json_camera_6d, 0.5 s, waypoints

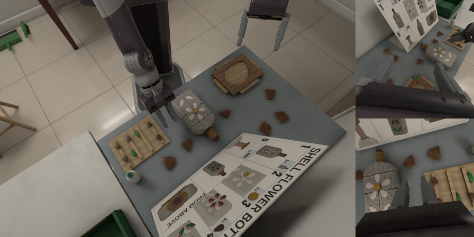R -30 7 642, 35 74 57, -81 54 -21, 29. L 238 -222 557, -17 95 25, -92 -25 30, 94. Base. Camera 675, -2 -39 -92
{"right": {"position": [-0.030, 0.007, 0.642], "rotation": [0.465, 0.395, -0.792, -0.815, 0.541, -0.209], "gripper": 0.029}, "left": {"position": [0.238, -0.222, 0.557], "rotation": [-0.349, 0.182, -0.919, -0.921, -0.250, 0.300], "gripper": 0.094}, "base": [0.000, 0.000, 0.000]}

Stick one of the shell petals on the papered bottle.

{"right": {"position": [-0.084, 0.032, 0.642], "rotation": [0.553, 0.327, -0.766, -0.733, 0.630, -0.259], "gripper": 0.029}, "left": {"position": [0.238, -0.222, 0.557], "rotation": [-0.349, 0.183, -0.919, -0.921, -0.248, 0.300], "gripper": 0.094}, "base": [0.000, 0.000, 0.000]}
